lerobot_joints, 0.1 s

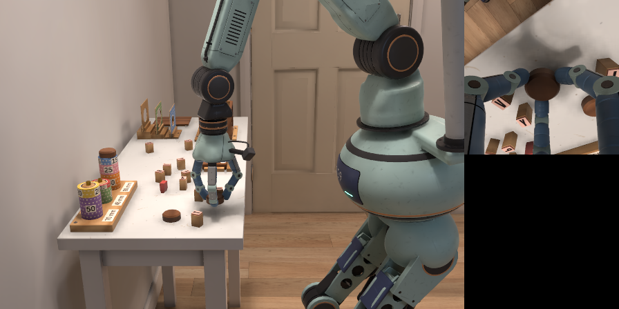R joints -11 30 121 -5 20 -2, 385 80 36, 1 0 -100, 96 30 1, 34, tips 0 -24 146, 22 12 145, -22 13 146. Torso joints 265. Camera 489 1165 501, -12 -94 -32, -99 14 -2
{"j1.pos": -10.9, "j2.pos": 30.3, "j3.pos": 121.1, "j4.pos": -4.6, "j5.pos": 19.9, "j6.pos": -2.1, "grip.pos": 24, "thumb_x.pos": 0.0, "thumb_y.pos": -23.8, "thumb_z.pos": 145.6, "index_x.pos": 22.0, "index_y.pos": 12.2, "index_z.pos": 145.5, "middle_x.pos": -22.1, "middle_y.pos": 13.0, "middle_z.pos": 145.8, "t1.pos": 264.8}

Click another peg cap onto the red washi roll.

{"j1.pos": -9.9, "j2.pos": 27.6, "j3.pos": 117.6, "j4.pos": -2.7, "j5.pos": 26.6, "j6.pos": -3.5, "grip.pos": 13, "thumb_x.pos": 0.0, "thumb_y.pos": -15.0, "thumb_z.pos": 142.1, "index_x.pos": 9.9, "index_y.pos": 5.4, "index_z.pos": 140.1, "middle_x.pos": -9.8, "middle_y.pos": 5.8, "middle_z.pos": 140.3, "t1.pos": 264.9}
